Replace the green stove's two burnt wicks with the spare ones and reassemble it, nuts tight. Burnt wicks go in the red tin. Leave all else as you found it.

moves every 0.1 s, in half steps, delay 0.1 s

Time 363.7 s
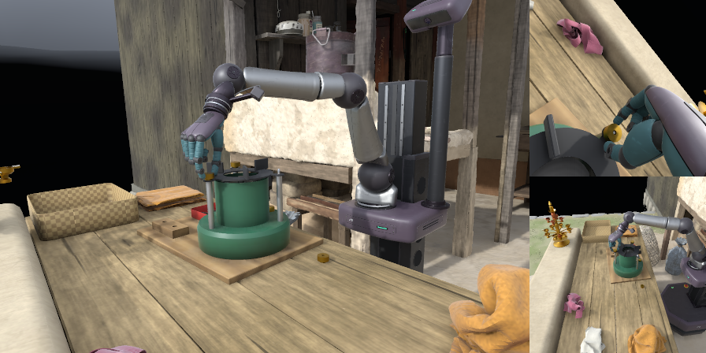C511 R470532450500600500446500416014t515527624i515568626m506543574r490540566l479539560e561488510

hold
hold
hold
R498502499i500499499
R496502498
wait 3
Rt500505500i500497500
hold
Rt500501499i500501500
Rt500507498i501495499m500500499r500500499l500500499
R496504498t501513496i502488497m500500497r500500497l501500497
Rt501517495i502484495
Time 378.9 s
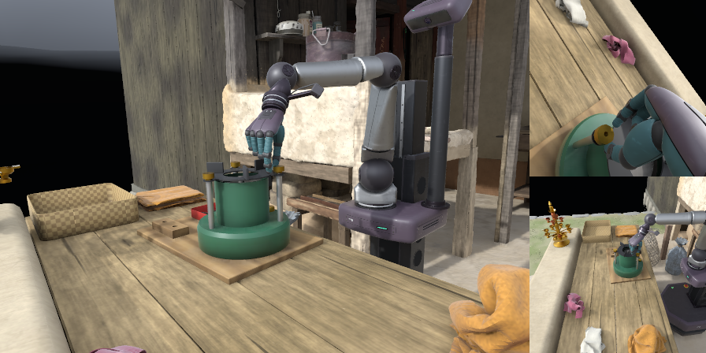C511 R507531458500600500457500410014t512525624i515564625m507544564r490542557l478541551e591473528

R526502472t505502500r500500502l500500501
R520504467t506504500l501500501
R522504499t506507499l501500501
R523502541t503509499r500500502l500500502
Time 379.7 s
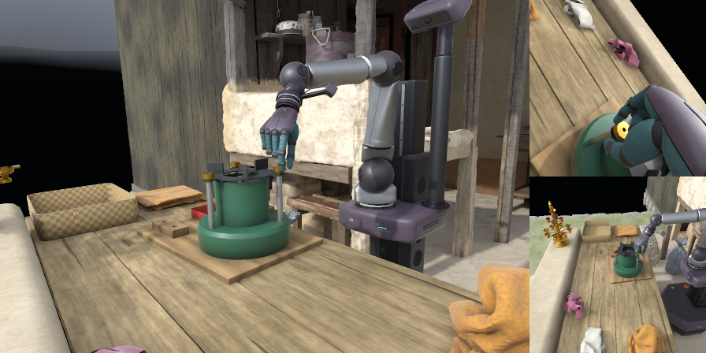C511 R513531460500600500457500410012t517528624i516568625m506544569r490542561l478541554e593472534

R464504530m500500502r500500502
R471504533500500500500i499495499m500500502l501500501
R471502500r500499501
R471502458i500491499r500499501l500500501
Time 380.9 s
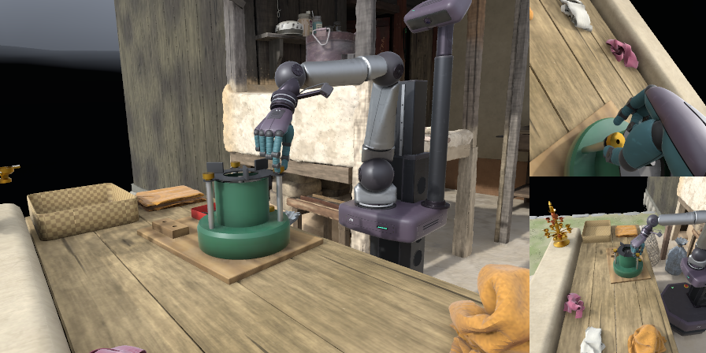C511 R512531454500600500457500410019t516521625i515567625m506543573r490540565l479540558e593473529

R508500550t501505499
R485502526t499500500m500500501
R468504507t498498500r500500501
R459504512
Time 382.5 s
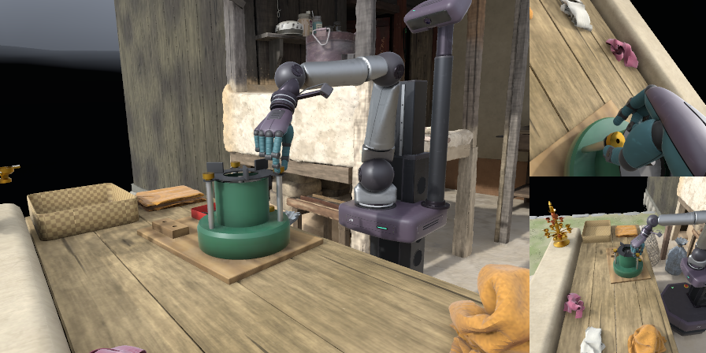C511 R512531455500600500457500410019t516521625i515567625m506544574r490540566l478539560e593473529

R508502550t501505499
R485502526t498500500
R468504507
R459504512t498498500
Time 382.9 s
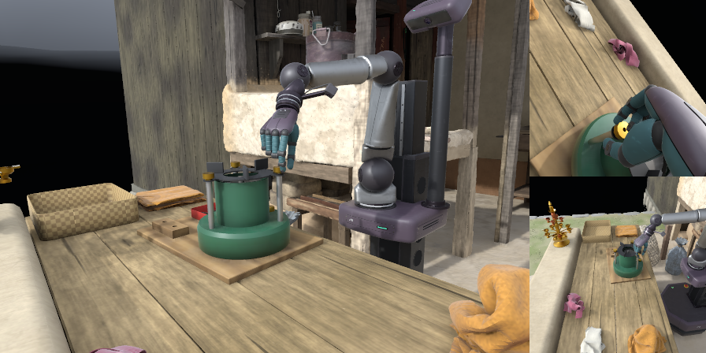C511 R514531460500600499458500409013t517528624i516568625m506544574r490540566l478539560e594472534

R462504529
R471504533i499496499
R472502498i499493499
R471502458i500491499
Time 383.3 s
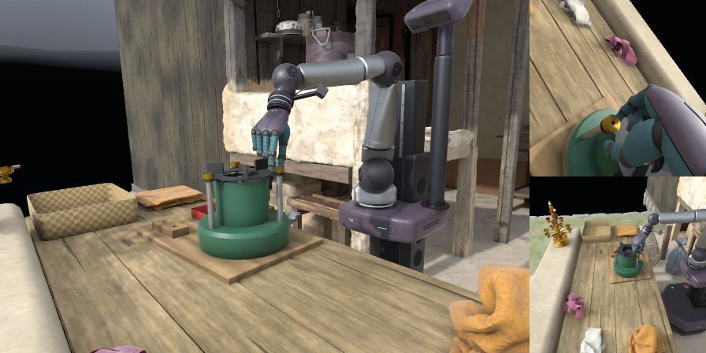C511 R508531464500600499457500410016t516527624i514573626m506544574r490540566l478539560e592472532

R485504451i501493499
R506504474i500499500
R524502491i500502500e521494516
R530502488
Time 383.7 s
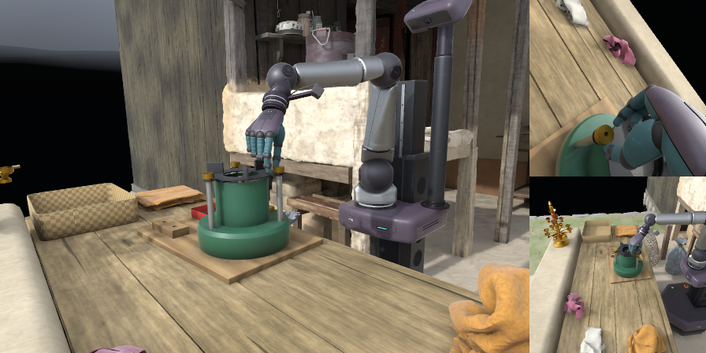C511 R507531458500600500457500410015t512524624i515565625m506543574r490540566l478539560e591473528

R526504472t504503500
R520504467t505505500
R522502501t505508499
R523502541t503510499
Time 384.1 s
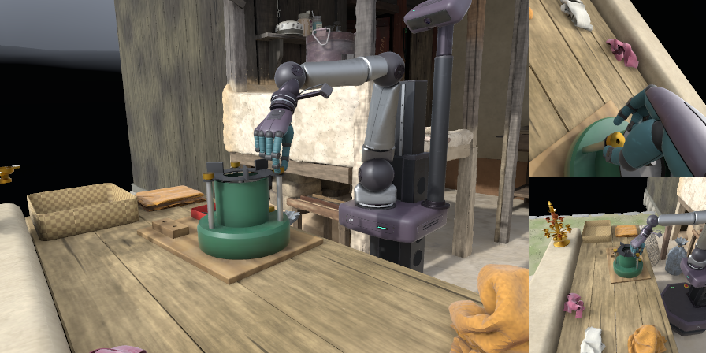C511 R512531454500600500457500410019t515521625i515567625m506544574r490540566l478539560e593473528

R506502549
R485502526t499500500
R468504507t498497500
R461504513
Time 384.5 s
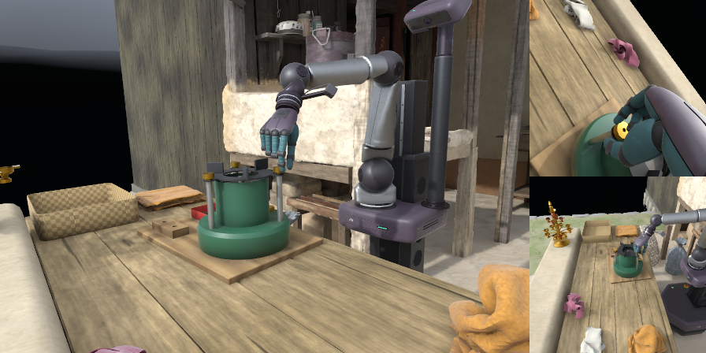C511 R513531460500600499458500409012t516529624i516568625m506544574r490540566l478539560e594472533

R464504530i499498500
R475502539
R485502533i500493499
Ri501490499
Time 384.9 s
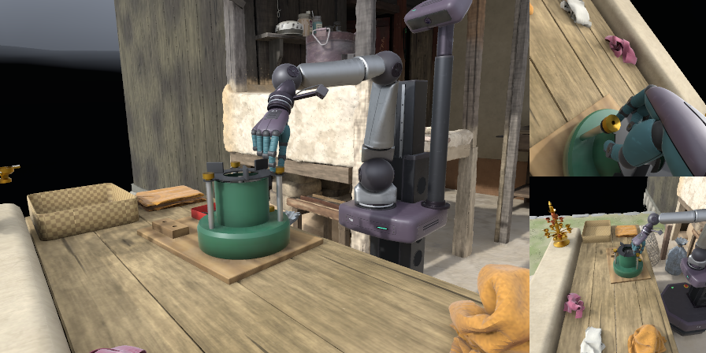C511 R508531464500600499457500410017t515526624i514574626m506544574r490540566l478539560e592472534

Ri501490498
R497504501i501491498
Ri501493499
Ri501494499
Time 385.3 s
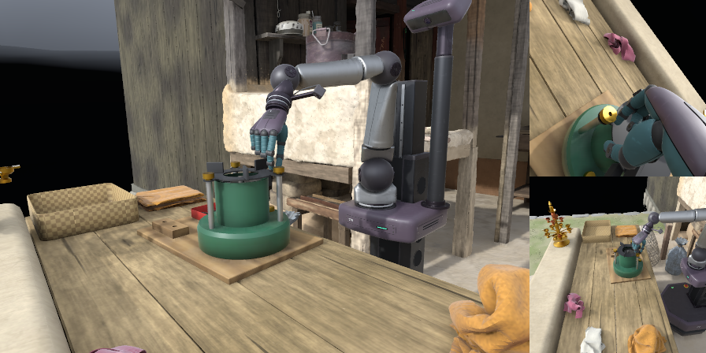C511 R508531466500600500457500410014t515526624i515567625m506543574r490540566l478539560e592472534

R495502496
R486502469
R476502438i501497499
R485504442i501500500e496514447
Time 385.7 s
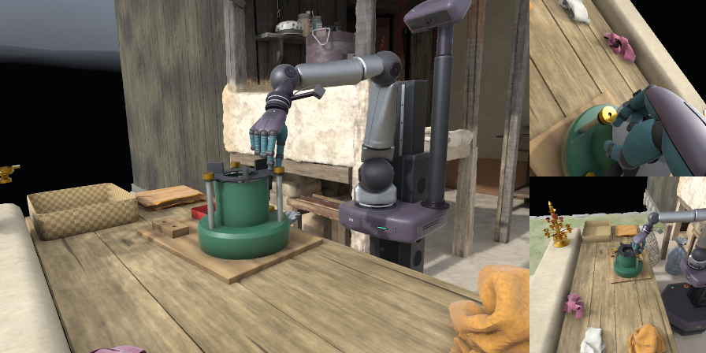C511 R507531464500600500457500410011t515526624i516562624m506543574r490540566l478539560e591473529

R506504468i500503501
R522502490i499505501
R531502490
R527502475t504503500
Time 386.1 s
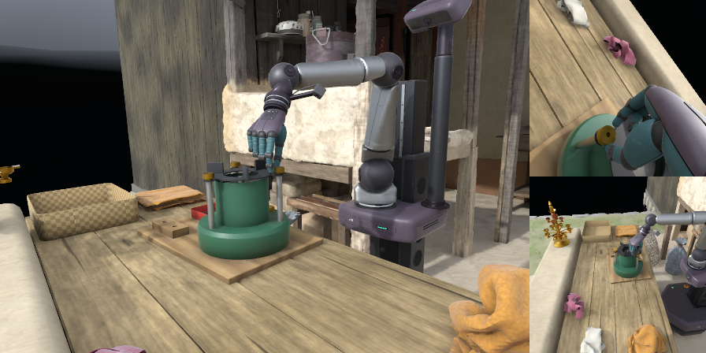C511 R508531458500600500457500410016t511524624i516565625m506544574r490540566l478539560e592473528

R521502465t506505500
R520502496
R522504539t504509499
R508502550t501505499
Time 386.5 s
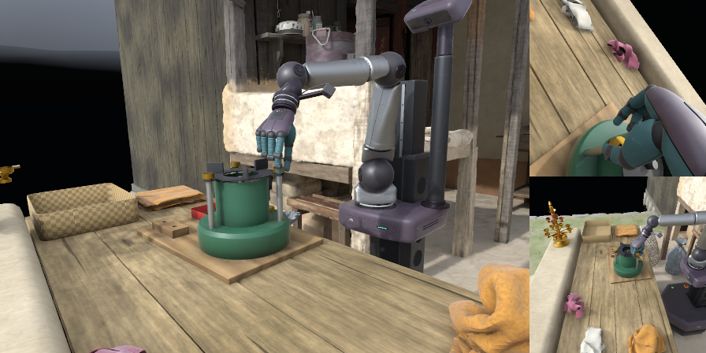C511 R513532455500600500457500410014t517526625i515567625m506544574r490540566l478539560e594472531

R486502529t499500500
R470504508t498498500
R460504510
R463502527
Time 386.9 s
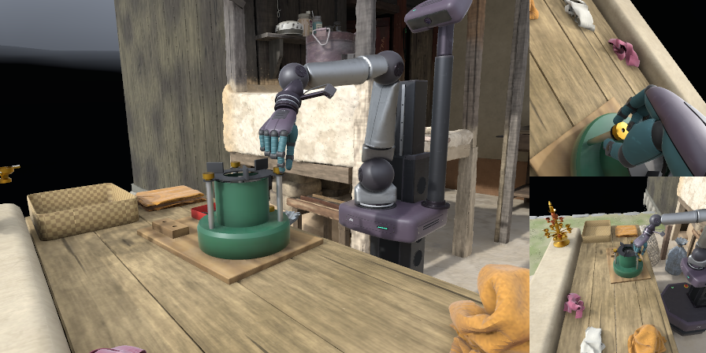C511 R512531460500600500458500409014t516527624i516569626m506544574r490540566l478539560e593472532

R470502535
R471502504i499493499
R470504460i500491499e491518443
R483504450i500492499
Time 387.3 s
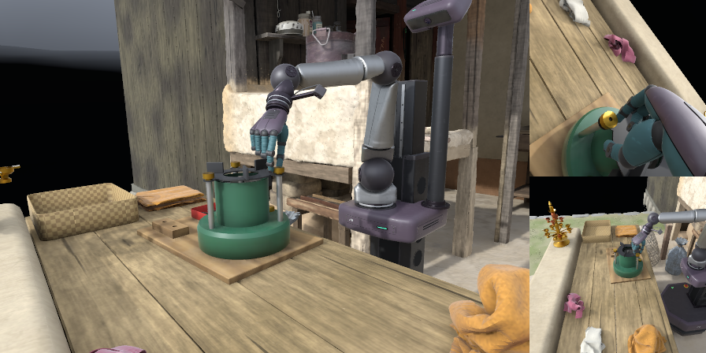C511 R507531463500600499457500410014t516527624i514569625m506543574r490540566l478539560e591473528

R505506471i500499500
R522500490i500502500
R531502490
R528502473
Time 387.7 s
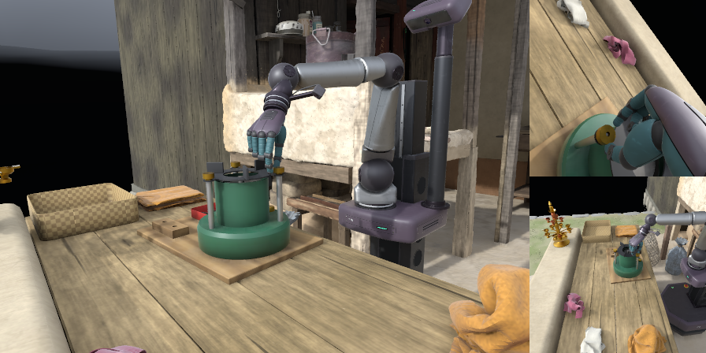C511 R508531458500600500457500410016t512524624i515566625m506544574r490540566l478539560e592474527

R521504465t505504500
R520504496t505507500
R522504539t504509499
R508502550t501506499
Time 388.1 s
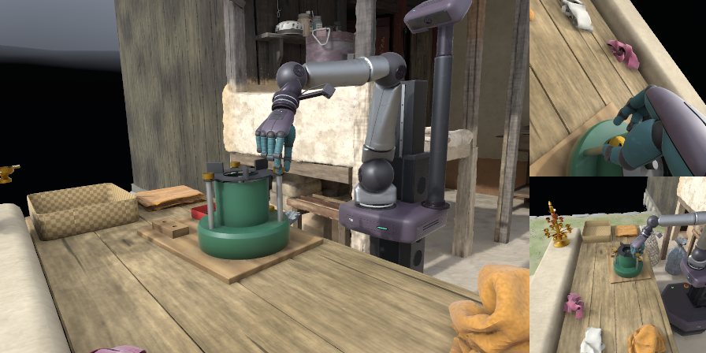C511 R513532455500600500457500410015t516526625i515567625m506544574r490540566l478539560e594472531

R488502530t499500500
R470502508t498498500
R460504510
R463502527i499498500
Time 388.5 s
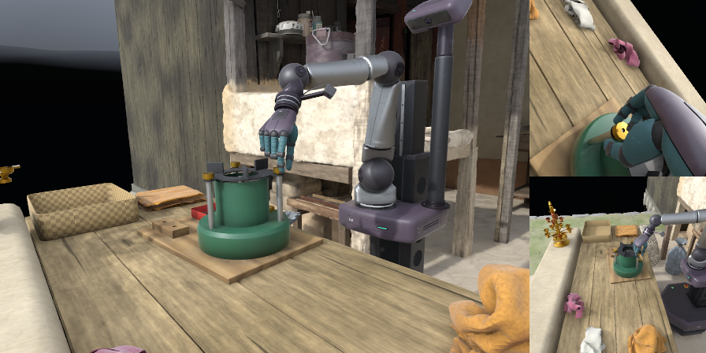C511 R512531460500600500458500409014t516527624i516570626m506544574r490540566l478539560e594472532

R472504536
R472502502i500493499
R470504460i501491499e490516442
R483504450i501492499
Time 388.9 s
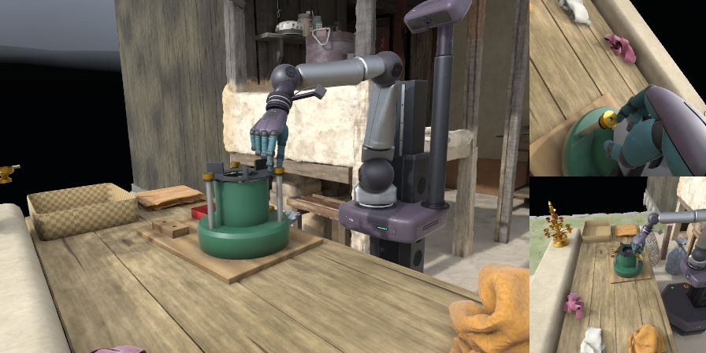C511 R507531463500600499457500410014t515527624i515569626m506543574r490540566l478539560e591473528

R505504471i500499500
R521500492i500502500
R529502489
R527502475t504503500
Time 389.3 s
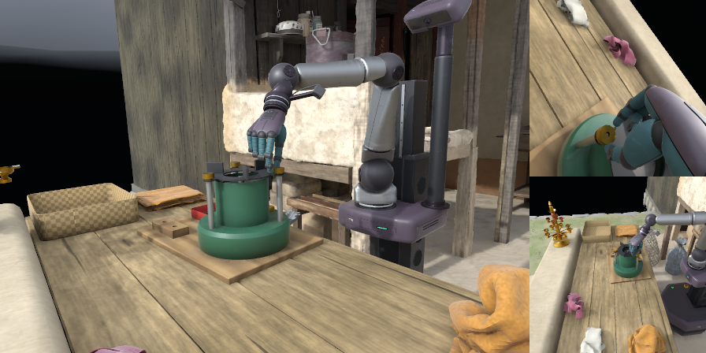C511 R508531458500600500457500410016t511524624i515566625m506544574r490540566l478539560e593474527

R521504465
R521504497t506507499
R522504539t504509499
R508502550t501506499
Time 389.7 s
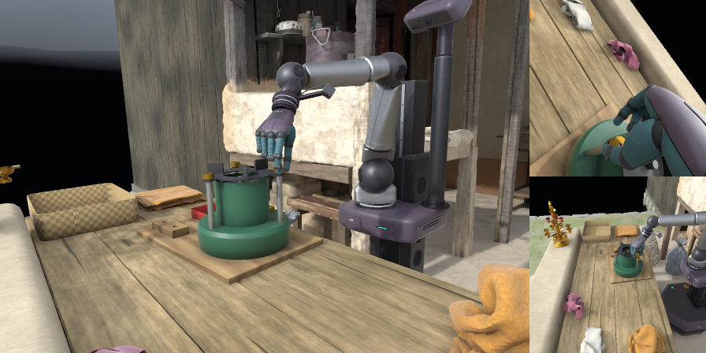C511 R513532455500600500457500410014t516526624i515567625m506544574r490540566l478539560e595472531

R487502527t499500500
R470504508t498498500
R460504510
R463502527
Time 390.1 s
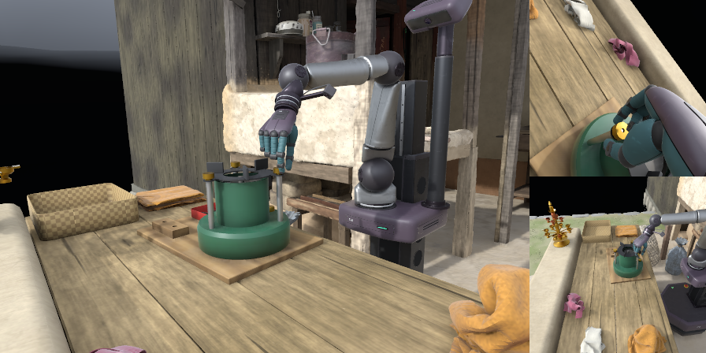C511 R512532460500600499458500409014t516527624i516569626m506544574r490540566l478539560e594472532

R472502536i499496499
R472502502i499493499e497506479
R469502461i500491499e491516443
R483504450i501492499
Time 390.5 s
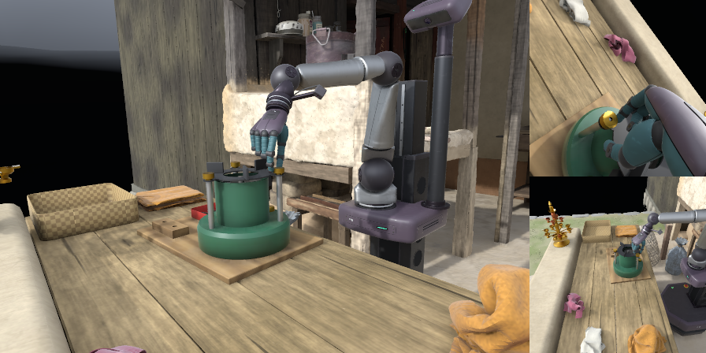C511 R507531463500600499457500410014t515527624i514569625m506543574r490540566l478539560e592473527

R505504471i500499500
R524502491i500502500
R531502490t502502500
R527504475
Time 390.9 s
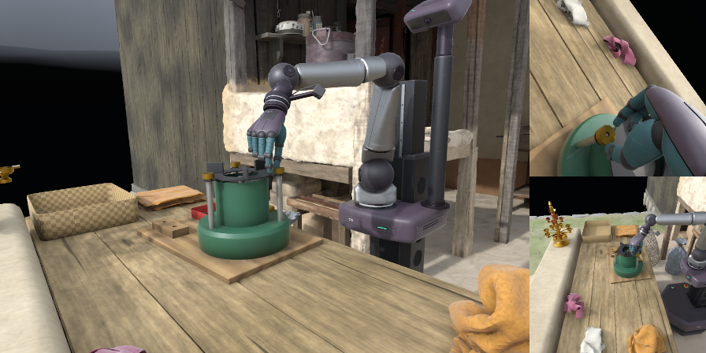C511 R508532458500600500457500410016t512524624i515566625m506543574r490540566l478539560e593474527

R521504465t505504500
R520504496t505506500
R522502537t504509499
R508502550t501506499
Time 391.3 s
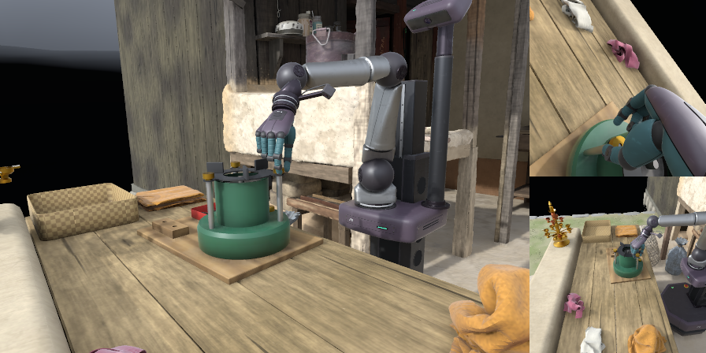C511 R513532455500600500457500410015t516525625i515567625m506544574r490540566l478539560e595472530

R486502529t499500500
R470504508t498498500
R460504510
R463502527
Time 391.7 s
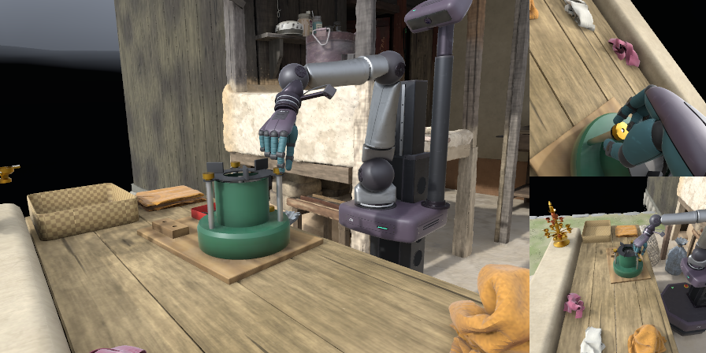C511 R512532460500600499458500409014t516527624i516569625m506544574r490540566l478539560e594472531

R470502535i499497500
R471502504i500493499e497506479
R469504461i501491499e491518443
R483504450i501493499
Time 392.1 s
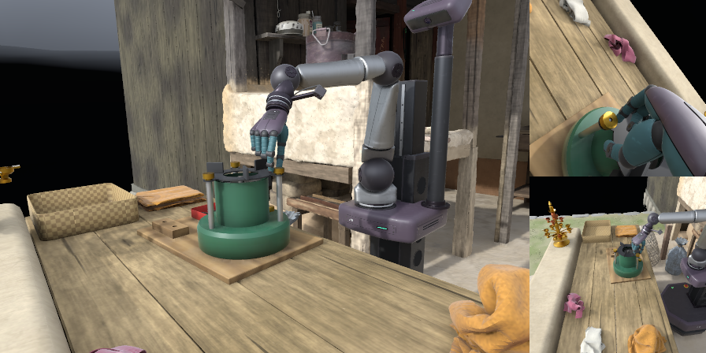C511 R507531463500600499457500410014t515527624i515568626m506543574r490540566l478539560e592474527

R504504473i500499500
R520500500i499502500
R523500507
R517502506t504503500i500502500
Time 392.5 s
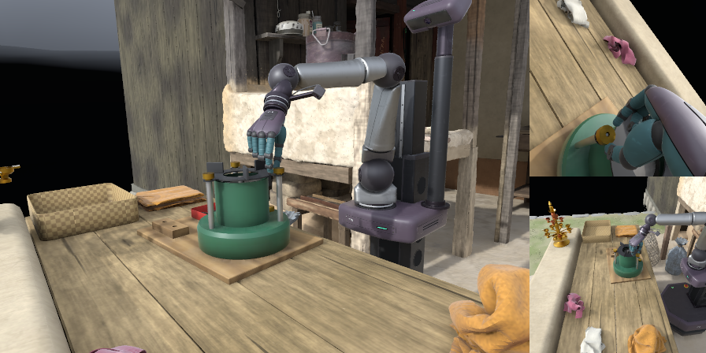C511 R508532459500600500457500410015t512524624i515566625m506543574r490540566l478539560e593474527

Ri500501500
Rt501501500
hold
hold
Rt499505500i500496500
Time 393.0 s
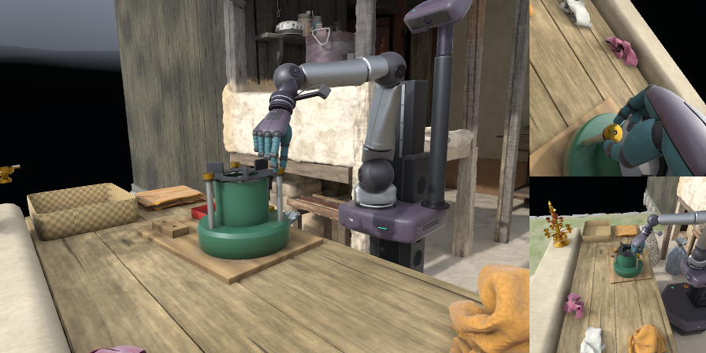C511 R510532459500600500457500410013t516527624i515567625m506544574r490540566l478539560e594473528

hold
Rt499502500i500496500
R496504498t500504499
Rt501510497i502490497m500500498r500500498l501500498
Rt502517495i503484495m500500497r500500497
Rt502518495i503484495m500500497l501501497
Ri502484495m500500497r500500497l501500497
Rm500500497r500500497
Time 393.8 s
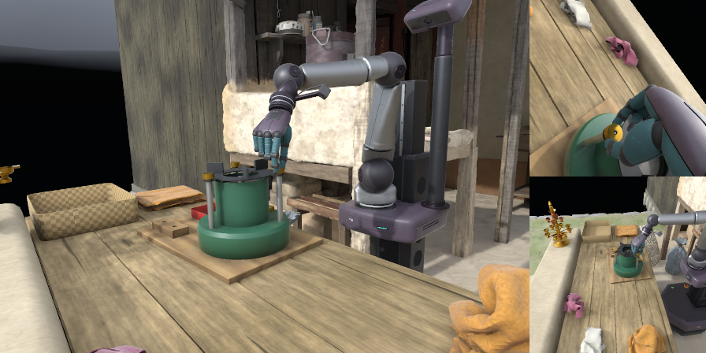C511 R510532459500600500457500410009t515529624i516564625m507544571r490540563l479540557e594473528

Rm500500497r500500497l500500498
Rt502518494m500500497r500500497l500500498
R496502500500504500500
R496502500500528500500m500500497r500501497l500501498
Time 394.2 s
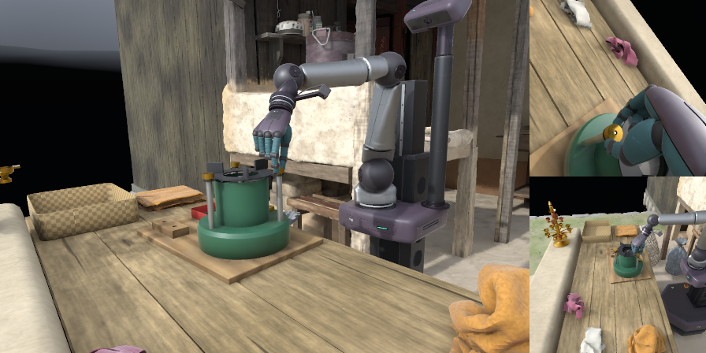C511 R510532459500600500457500410009t515530624i515564625m507544567r490540560l479539554e594473528

R496502500500556500500e540498508
R496504500500574500500m500500497l500501498
R496504500500580500500m500501498r499501498
R496504500500582500500e574530435
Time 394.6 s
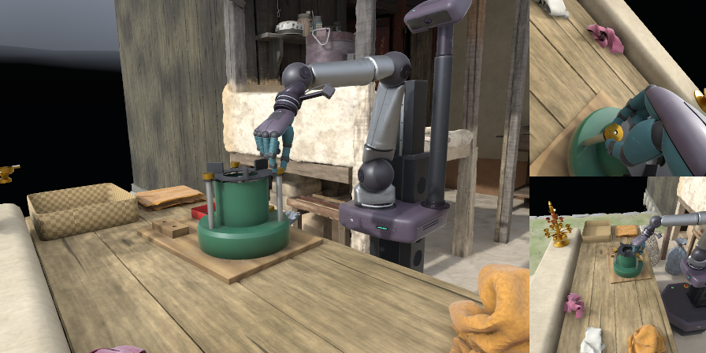C511 R510532459500600500431500428009t513530624i515564625m507544564r491541557l479541552e601474527

R496502500500584500500
R496502500502584501500t506517495m500501499r500502499l500501499
R495502502502580501500
R495502502502556501500t509518495
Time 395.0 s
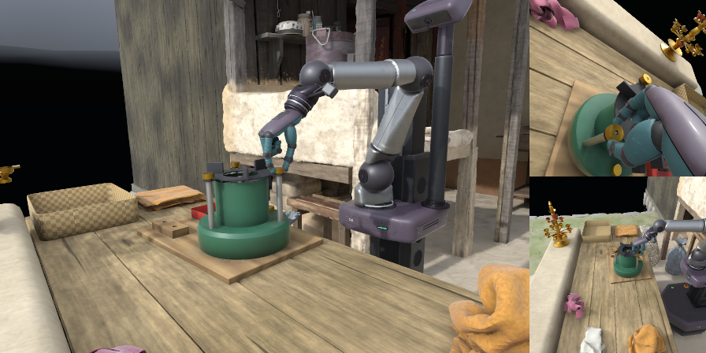C511 R510532459500600499405500470010t511530624i516564625m507545563r490543556l478541551e612482511

R496502503500530500500
hold
Rt511518495
hold
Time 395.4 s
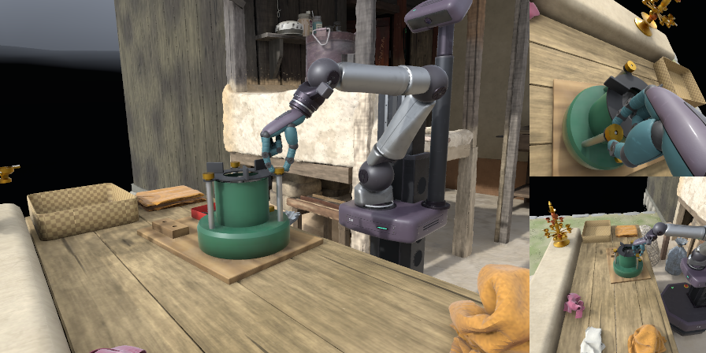C511 R510532459499600499401499488010t510530624i516564625m507546563r490543556l478542551e614486506

R496502503501506498500t512518495
R496502503501526498500
R496502503501550498500t513518495
R497502501501568498500
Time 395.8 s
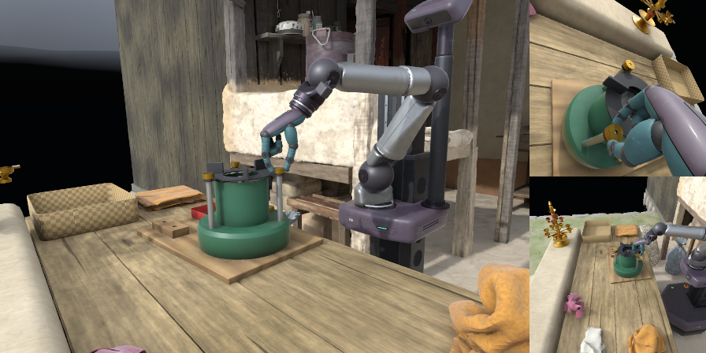C511 R510532459500600499400500496010t511530624i516564625m507546563r490543556l478542551e615489502

R497504501501570498500
R496504505501550498500t504516495
R497504505501526498500t498511497i502484495
R497502505501510498500t495508498i502485495
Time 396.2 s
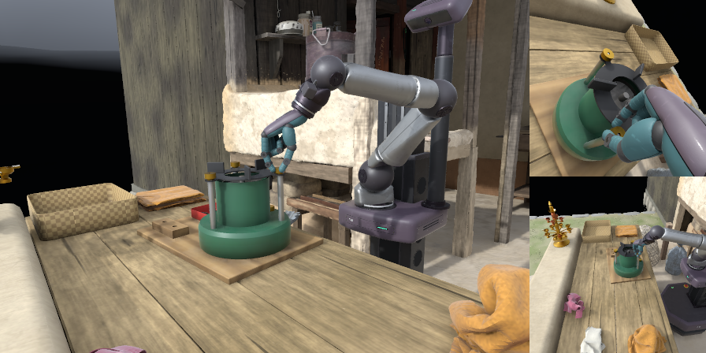C511 R510532459500600499405500531000t524538622i516561625m507545562r490543556l478542551e613497492

Rt493510497
Ri502487496
Rt494505498i502488496
Rt494498500i500496498m500500502r500499501l500500501
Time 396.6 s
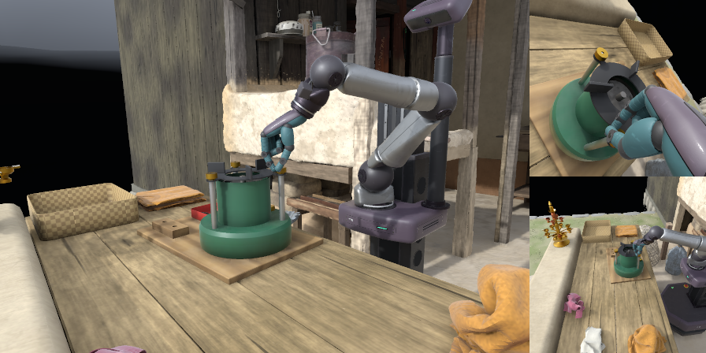C511 R509532459499600500406500534000t522545621i517556624m507545562r490543556l478542551e613497491

R501500503t493479504i498515502m500500504r500500504l501499503
Rt493463504i498530502m500497508r500496507l501498507
R501500503t493459503i499532501m499499506r500498508l500498505
R500492500t492462499i500520499m499500506
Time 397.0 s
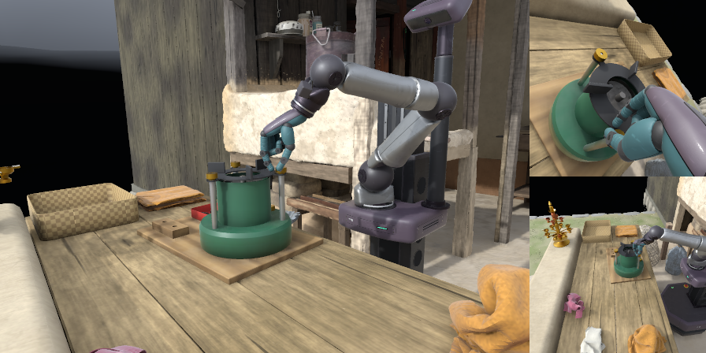C511 R510531459500600500406500534022t519523625i515577626m507544569r490541561l479540556e613497492

R496474498t498487499i500507499m500500505l500500502
R496458500t500499500r500500502e496496505
R499444502e495492506
R507432512l501500501e498486514
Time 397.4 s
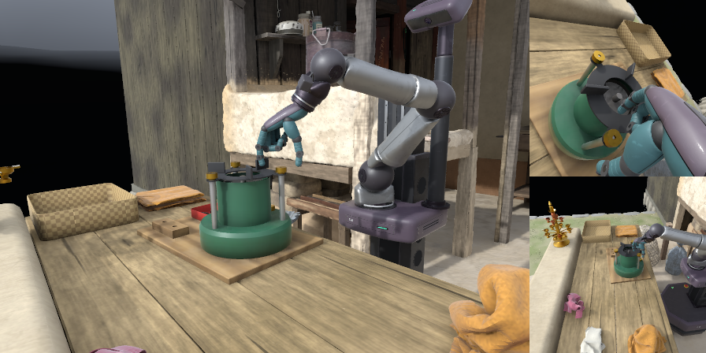C511 R510526459500600500406500534049t515502624i515589625m506543574r490540566l478539558e611496492

R517418521
R526412534l500500501
R532412539
R531428539
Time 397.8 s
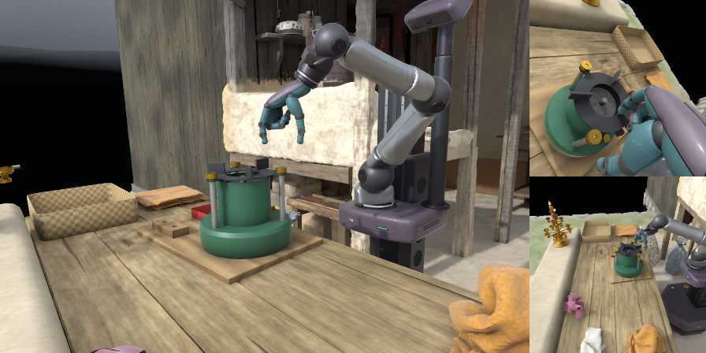C511 R514511463500600500406500533048t515504625i515589625m507543574r490540566l479539559e612491498

R526446530
R514470518
R505486509
hold
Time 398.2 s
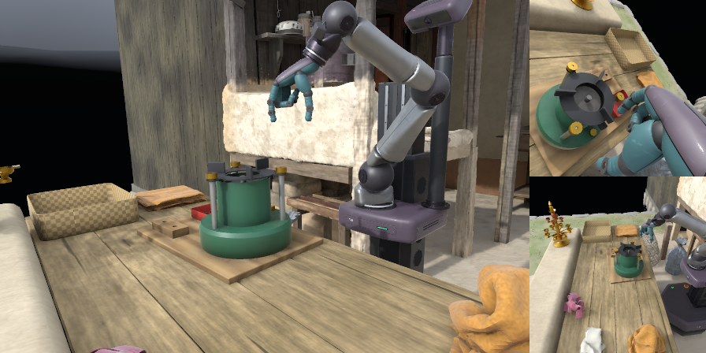C511 R518502468500600500406500533048t515504625i515589625m507543574r490540566l478539559e613489502

hold
hold
R493516497500486500500t500509500i500490500
R488530492500470500500t500511500i500487500
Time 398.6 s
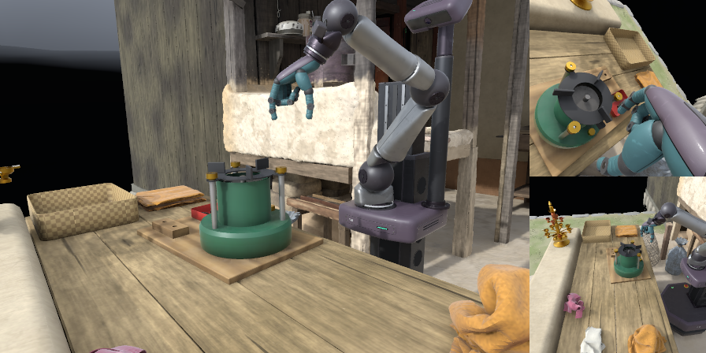C511 R518502468500600500405500532045t515505625i515587625m507543574r490540566l478539559e613488502

R485540489500460500500t500511500i500488500
R484542488500456500500t500510500
R484542486500456500500t500509500i500495500e518482537
R484542488500454500500t500498500i500499500e513480539
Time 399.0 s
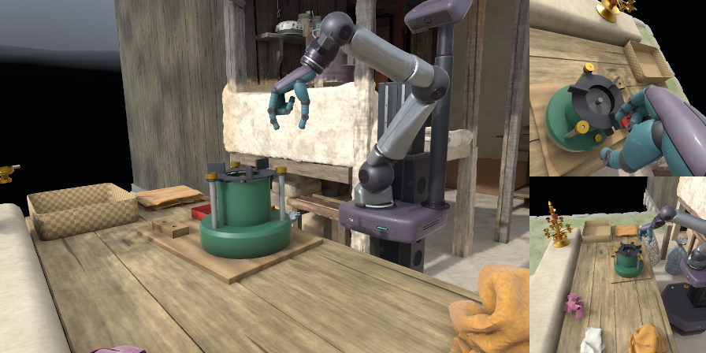C511 R516509466500600500400500506025t515519625i515575625m507543574r490540566l478539559e616485509

R485542489500454500500t500502499i501492499m500500499r500500499l501500499
R485542489500454500500t500503500i500498500m499500500r500500499l501500500
R484542488500456500500t500507499i500495499m500500499
R484544486499456502500t500502500i500501500m500500501r500500501
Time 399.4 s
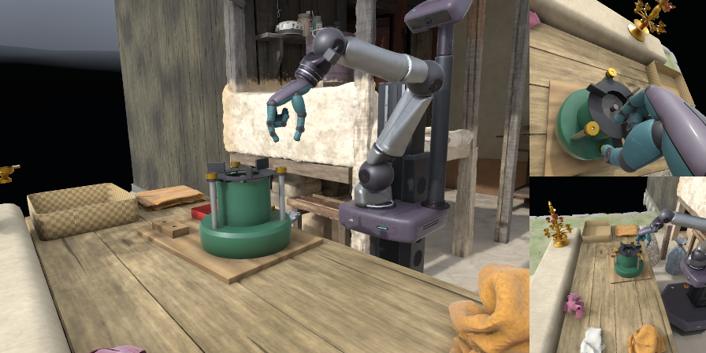C511 R514516464500600500402500478020t515522624i515570625m506543574r490540566l479539559e614480516

R484544488500456500500t500505499i500495499m500500499r500500499
R484542488498456499500t500499501i500502501m500500501r500500501
R483540490498456499500
R485538489500460500500
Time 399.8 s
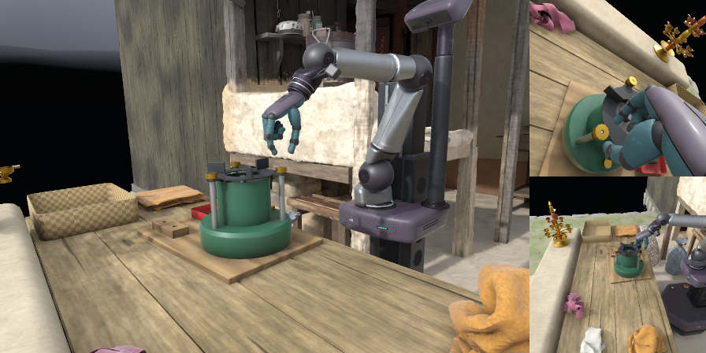C511 R512523462500600500412501453019t515523625i516570625m506543574r490540566l479539559e608475524

R488526492499474502500t500499500
hold
R496504498500496500500
hold
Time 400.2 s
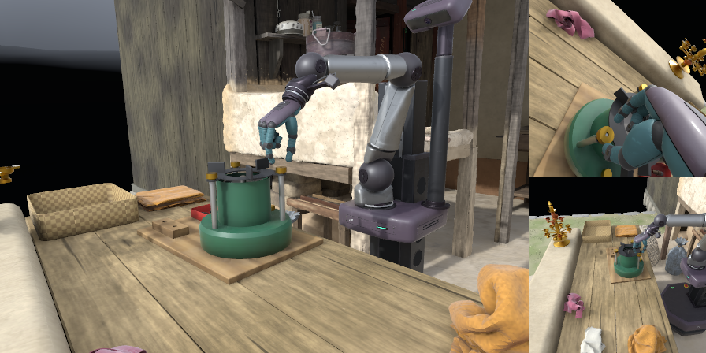C511 R511526461500600500418500443020t515522625i516571626m506543575r490540567l479539559e605474527

hold
R496512500
R496522500
R496530500
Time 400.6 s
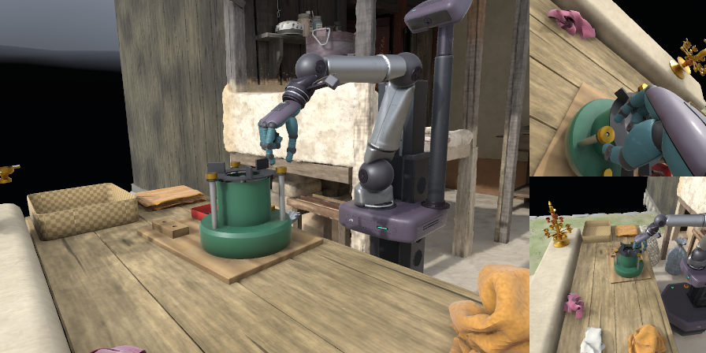C511 R511528461500600500418500443020t515522625i516571626m506543575r490540567l479539559e605474527

R497530501
R496520498
hold
hold
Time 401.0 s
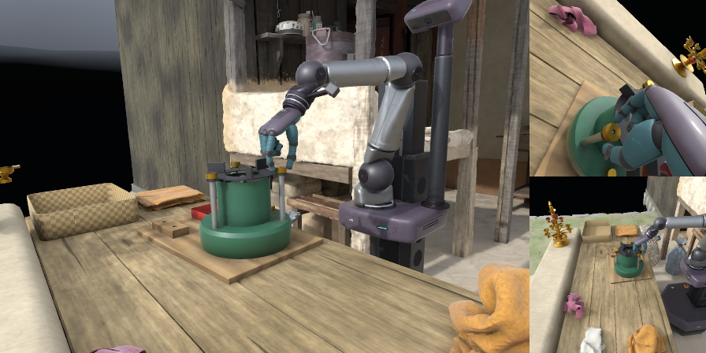C511 R511531461500600500418500443020t515522625i516571626m506543575r490540567l479539559e605474527

hold
R496504500t500506500i500495500
hold
Rt500506500i500494500
R496504500t500505500i500494500
